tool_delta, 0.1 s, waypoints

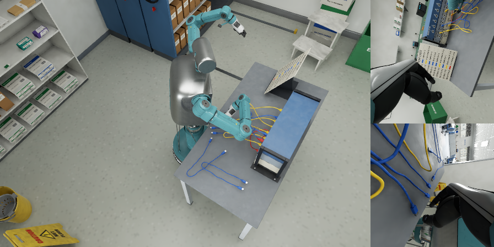R 138 1665 1060, -51 80 33, -55 0 -84, 14, tips 16 26 124, 15 68 125, 6 43 74. L 310 1354 1585, 38 88 29, -63 1 78, 15, tips 15 -26 124, 15 -68 125, 6 -44 74. Base. Camera 2526, -7 85 52, 100 9 0

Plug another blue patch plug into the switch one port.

R503501505501500500499t500500500i500500500m500500500 L500500500500500499501t500500500i500499500m500500500 B500500500
